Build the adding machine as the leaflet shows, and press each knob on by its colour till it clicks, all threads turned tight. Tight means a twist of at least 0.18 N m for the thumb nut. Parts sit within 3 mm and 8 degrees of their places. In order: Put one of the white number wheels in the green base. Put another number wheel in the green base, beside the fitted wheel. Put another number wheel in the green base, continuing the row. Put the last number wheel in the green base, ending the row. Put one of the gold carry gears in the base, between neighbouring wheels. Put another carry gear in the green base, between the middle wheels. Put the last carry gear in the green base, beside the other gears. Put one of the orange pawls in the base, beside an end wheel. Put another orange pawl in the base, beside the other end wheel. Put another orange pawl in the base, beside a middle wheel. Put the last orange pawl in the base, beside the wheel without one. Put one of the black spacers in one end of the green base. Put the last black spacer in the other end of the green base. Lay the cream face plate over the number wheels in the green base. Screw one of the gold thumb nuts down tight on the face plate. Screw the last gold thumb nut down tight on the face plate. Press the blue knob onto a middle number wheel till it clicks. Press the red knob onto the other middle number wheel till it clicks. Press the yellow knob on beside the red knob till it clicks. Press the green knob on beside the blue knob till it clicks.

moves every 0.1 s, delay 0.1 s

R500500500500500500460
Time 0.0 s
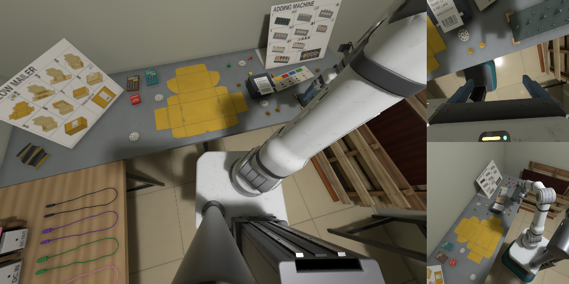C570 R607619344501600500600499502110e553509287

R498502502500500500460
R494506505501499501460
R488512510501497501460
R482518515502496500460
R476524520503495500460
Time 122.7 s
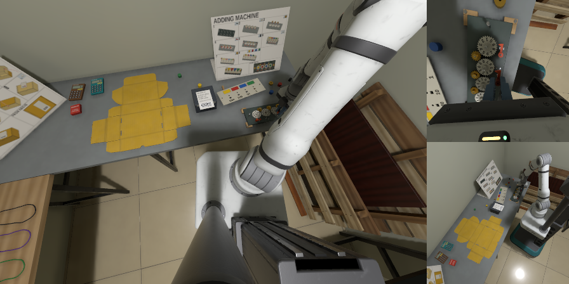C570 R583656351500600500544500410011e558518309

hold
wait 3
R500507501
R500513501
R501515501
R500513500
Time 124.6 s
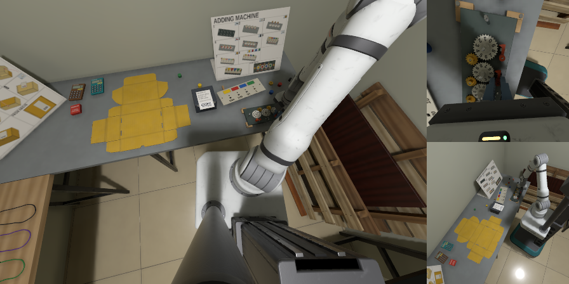C570 R583666352500600500545500411011e563523316

R500502500
hold
hold
R500501500500500500510
hold
hold
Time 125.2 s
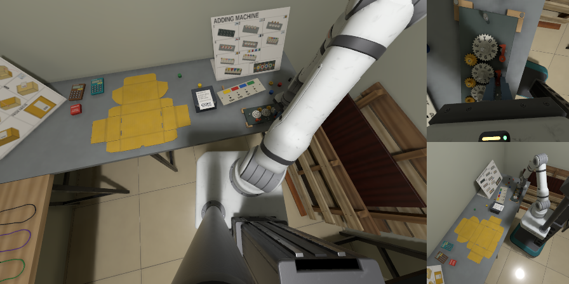C570 R583667352500600500545500411011e563523317

hold
hold
hold
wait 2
R500495500
R500487501
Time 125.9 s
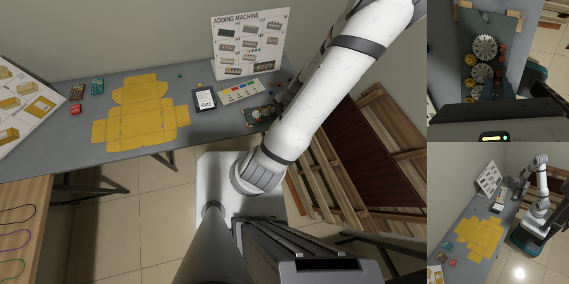C570 R583666351500600500545500411021e563523317

R501475502
R504468506500498500508
R514471519500495500500
R524480533500492500500
R529489540499490500500
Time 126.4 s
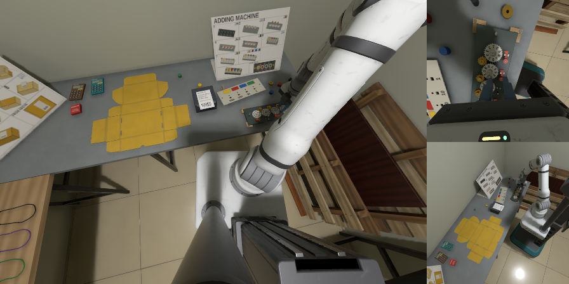C570 R588653358500600500549500413026e560518310

R529495541500489500500
R529498542500489500500
R530499542500489500500
R530500542501489500500
R530500542501489500500
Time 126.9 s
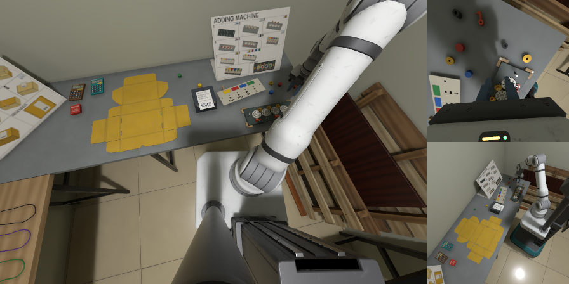C570 R604651380500600499566500425029e567527321

R530503542501489499500
R529507541501489499500
R526514536501490500500
R521520530500492500500
R514524520500495499500
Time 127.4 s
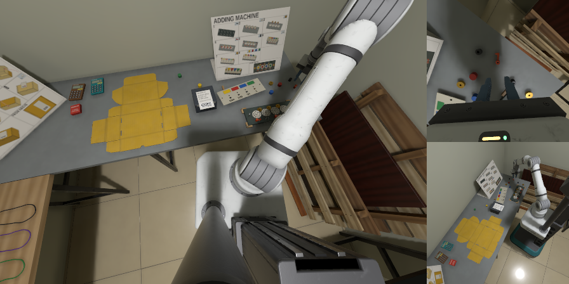C570 R619655401499600500580500440029e576543334

R507524510
R503518503501499500500
R501511500
R500505500
hold
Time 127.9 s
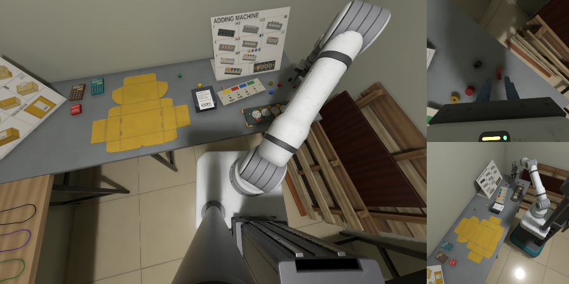C570 R622665405500600500582500443029e580553340

R500500500
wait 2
R501501499500500500493
R502503499
R502505499
R501506500
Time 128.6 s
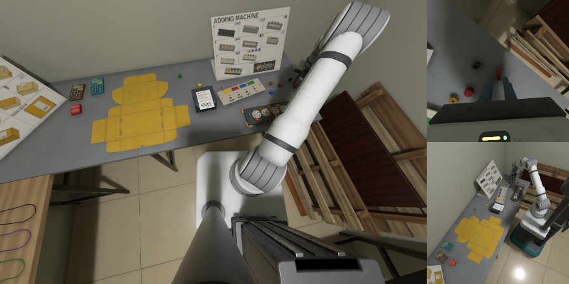C570 R622666405500600500582500443022e581554340

R501507500
R500507500
R500506500
R500506500
hold
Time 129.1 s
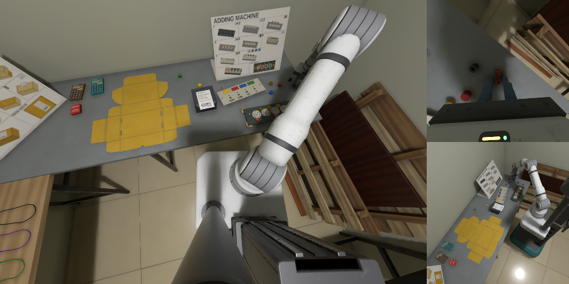C570 R622670405500600500582500443022e581556341

hold
R500499500500501500478
hold
hold
hold
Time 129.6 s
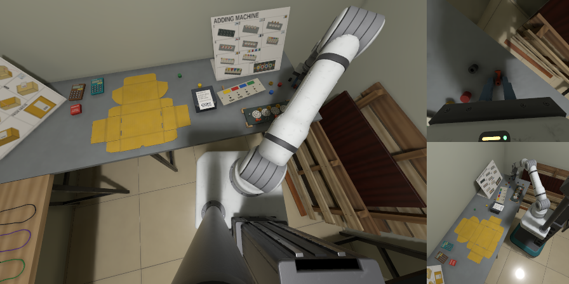C570 R622670405500600500581500442012e582557342

R500500499
hold
hold
hold
R500494500
R499485500
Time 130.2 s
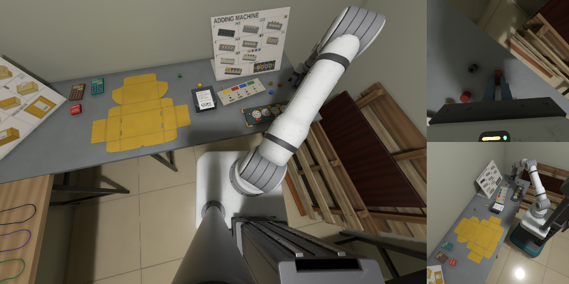C570 R623670405500600500581500442011e582556341

R497472497
R493463493500502500500
R483464481500505500500
R473472470500508500500
R466483463500509500500
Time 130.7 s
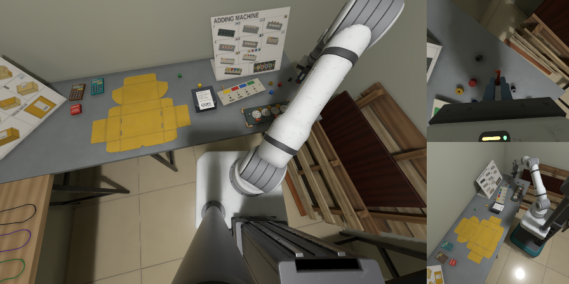C570 R619656401500600500579500439011e577545335

R464492461499510500500
R463498461499511500500
R462500460499511501500
R462500459500511501500
R463500460500511500500
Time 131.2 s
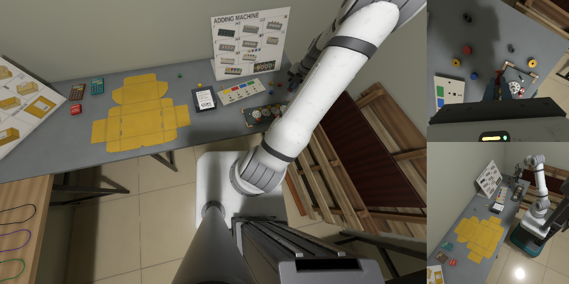C570 R599651380500600500566500425011e566527322

R463500460499511500500
R463500460499511501500
R464501462500510501500
R467503464500509500500
R473507470499508500500
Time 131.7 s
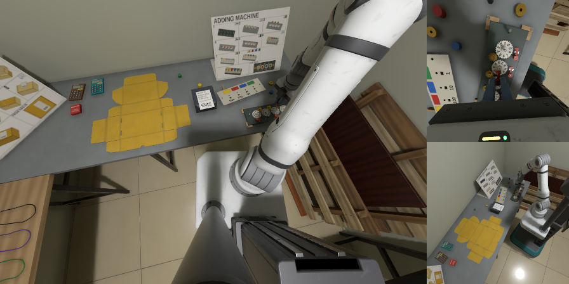C570 R577652357500600501548501412011e553516307

R480509478499506500500
R488510487500503501500
R495509494500501501500
hold
R500501500
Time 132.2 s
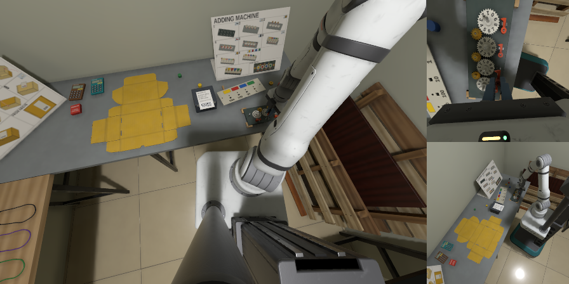C570 R570656349500600500541500409011e552515307

R500500500
hold
hold
hold
hold
R501506501
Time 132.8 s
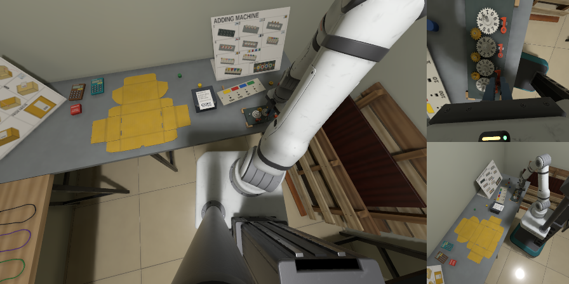C570 R570656349500600500541500409011e552515308

R501512501
R501514501
R500512500500499499500
R500508500
R500505500500500500500
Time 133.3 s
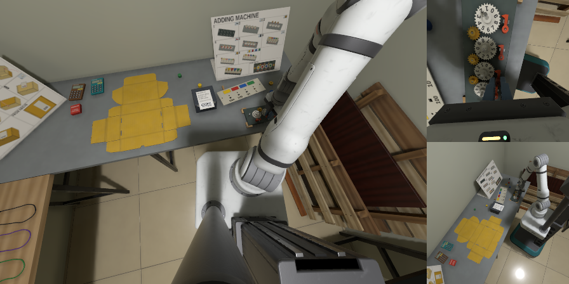C570 R570663349501600500542500409011e554519313

R500504500
R500504500
hold
R500501500
hold
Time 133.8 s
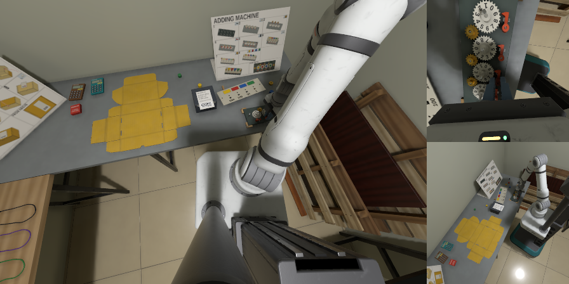C570 R570664349500600500542500409011e555520315

hold
R500502500
R500505500
R500506500
R500504500
R500502500
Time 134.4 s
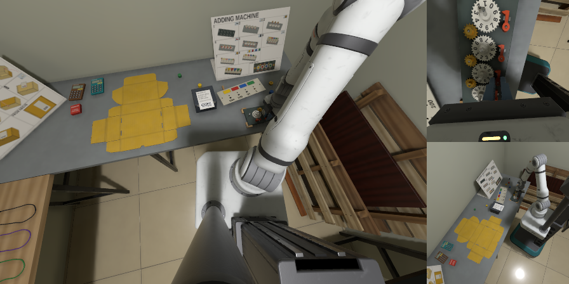C570 R570666349500600500542500409011e556521316

hold
hold
hold
R500500500500500500510
hold
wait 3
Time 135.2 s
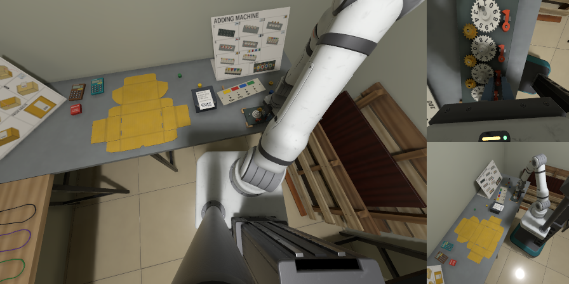C570 R570667349500600500542500409019e556521317

hold
hold
hold
R500493500
R500485500
R503474502500499500500
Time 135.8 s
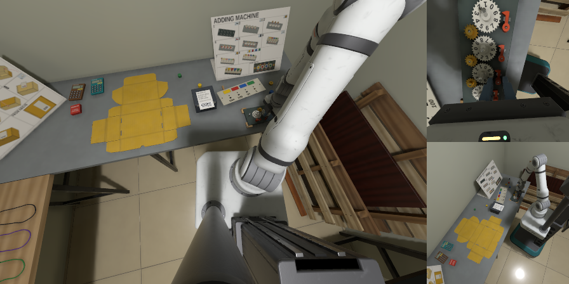C570 R570665349500600500542500409021e555520316

R510467507500497500511
R523471517500494500500
R536481527500491500500
R543491532500489500500
R544497532500488500500
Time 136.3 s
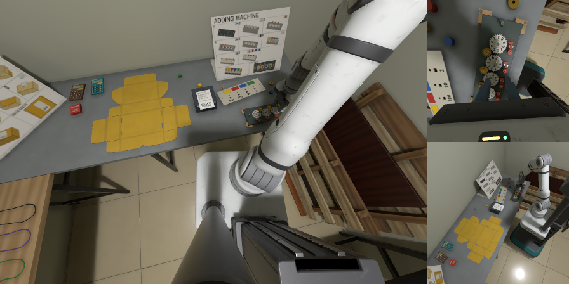C570 R582651358500600500551500414032e555516308

R543499532500488500500
R544500532500488500500
R544502532500488500500
R543505531500489500500
R539512529501490499500
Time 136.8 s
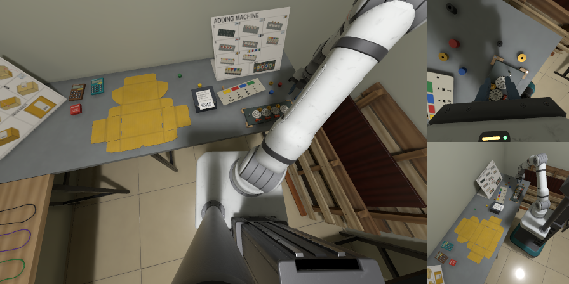C570 R606651375499600500569500428032e568526318

R534519525501491499500
R524524517501493499500
R513525510
R505520504500499500500
R501513501
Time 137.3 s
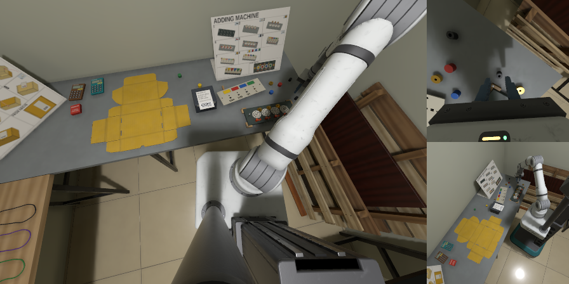C570 R619663385500600500578500437032e579539329

R500506500
hold
hold
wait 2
R501502498500500500493
R502505497
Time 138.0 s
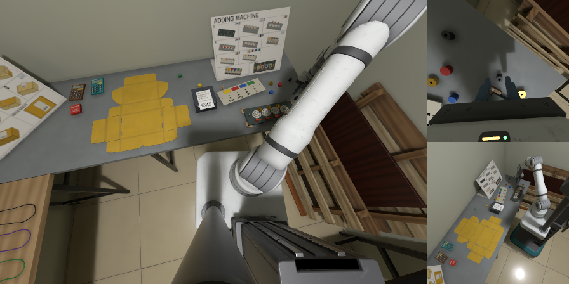C570 R620665385500600500578500437032e580542330

R501508498
R500509499
R500509500
R500508500
R500505500
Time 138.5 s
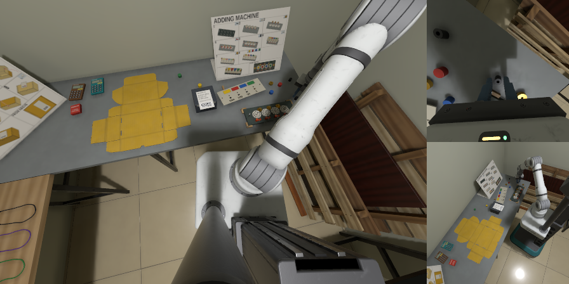C570 R620670384500600500578500437025e581544332

hold
hold
R500499500500499499475
hold
hold
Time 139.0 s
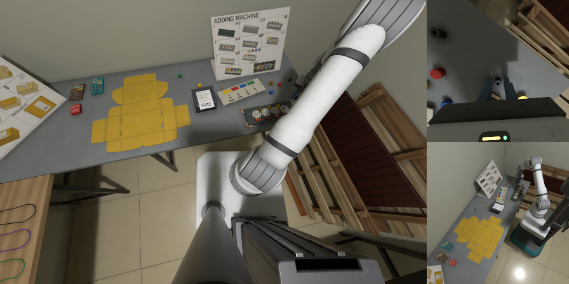C570 R620670384501600500578499438025e581544332

hold
hold
hold
hold
hold
hold
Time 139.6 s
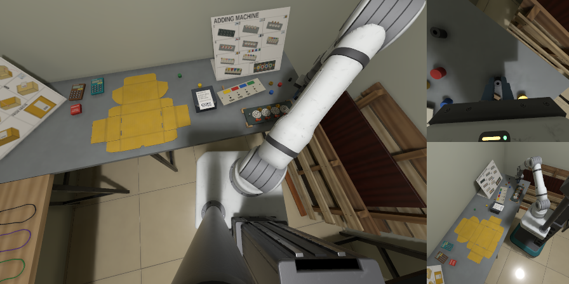C570 R620670384501600500578499438015e581544332

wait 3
R500495500
R500488499
R500477499
R498469497
R493464490500497501500
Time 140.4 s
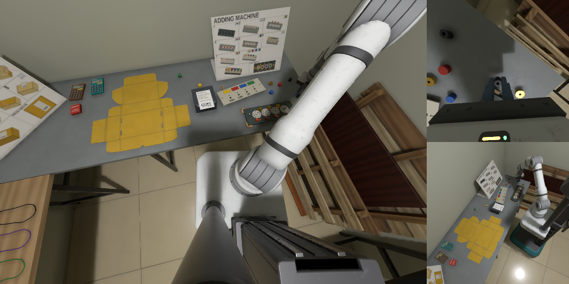C570 R620661384501600500578499438015e579539328

R488465481500493501500
R483478474500490500500
R480494470500489500500
R483506475500491500500
R489510482500494500500
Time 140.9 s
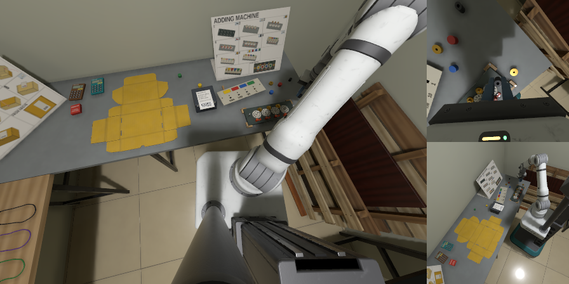C570 R611653371501600501587500451015e572527318

R494511491499496500500
R498509497
R500505500
hold
hold
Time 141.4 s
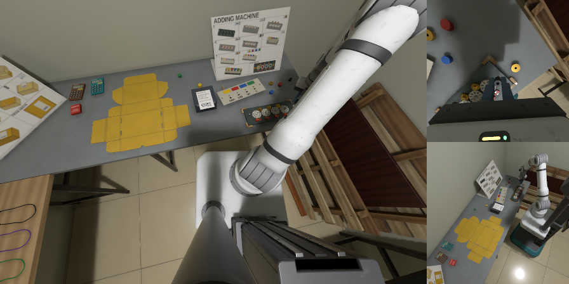C570 R610656368501600500589499454015e572528319

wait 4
R498501497501500501500
R497502494
R497503494
R498503495
R499504497
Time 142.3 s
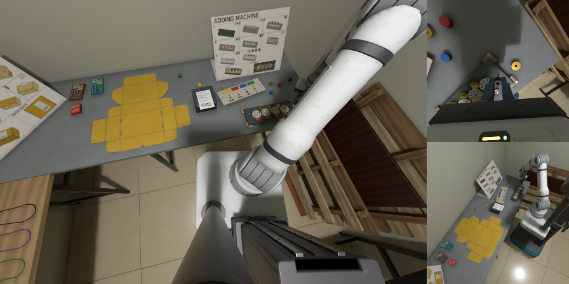C570 R609658366500600501589501454015e572527318

R500504499
R500504500
R500504500
hold
hold
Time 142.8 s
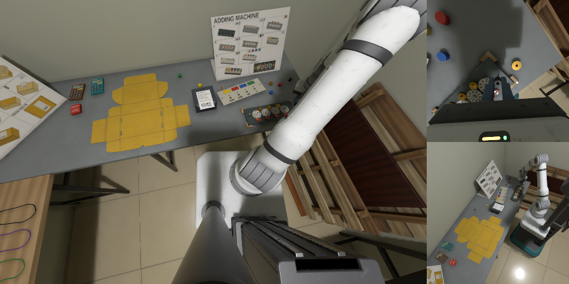C570 R609660366500600501589501454015e573528319

hold
R500504500
R500508500
R500512500
R500514500
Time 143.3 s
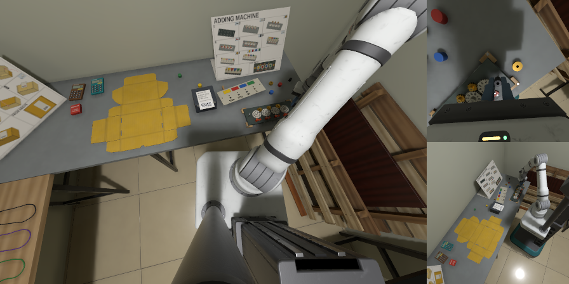C570 R609662366500600501589501454015e574529319

R500512500
R500508500500500500510
hold
hold
hold
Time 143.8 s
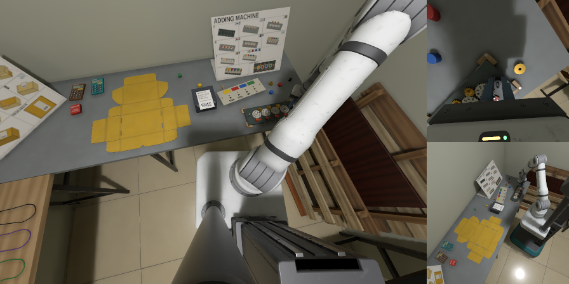C570 R609667366500600501589501454021e576532322

hold
hold
R500494500
R500487500
R501476502
R502468508500501500508
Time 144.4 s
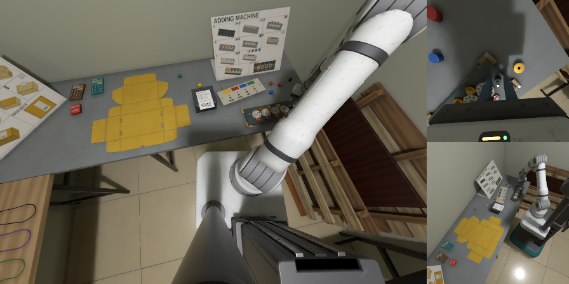C570 R609664366500600501589501454025e575531321

R504471523
R506479539500501500500
R508489548500502500500
R508495550500502500500
R508498550500502500500
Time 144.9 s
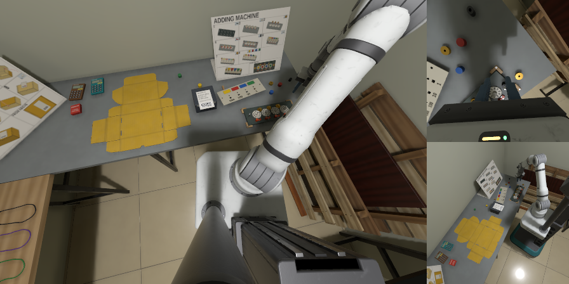C570 R611651381500600501588500452033e572530323

R509500550500502500500
R509503550500502500500
R508507549501502500500
R507514543501502500500
R506520536
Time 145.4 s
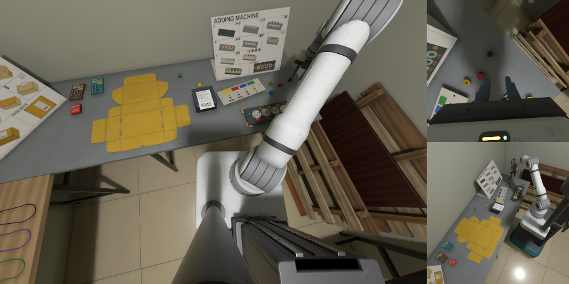C570 R616653411500600500586500449033e576551341

R504524524
R502524512
R501517504501501500500
R500511501
hold
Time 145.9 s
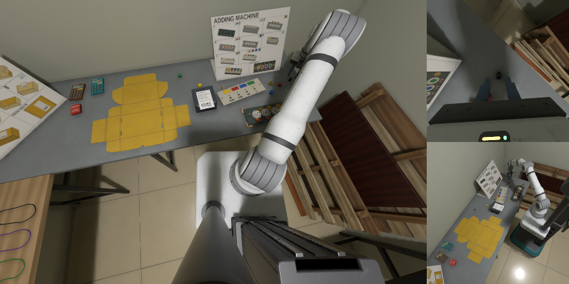C570 R617664420499600500585501448033e578561347

R500502499
hold
hold
hold
R502505500499499499493
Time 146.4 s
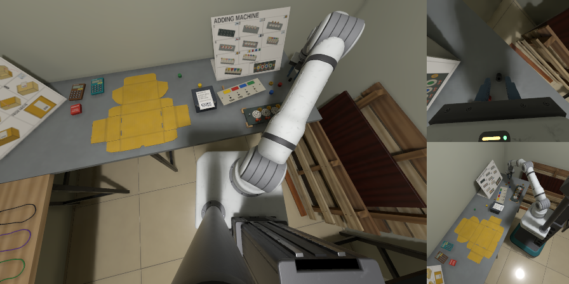C570 R617665419499600501585501447033e578562347

R503511499
R502513499
R501510500
R500506500
hold
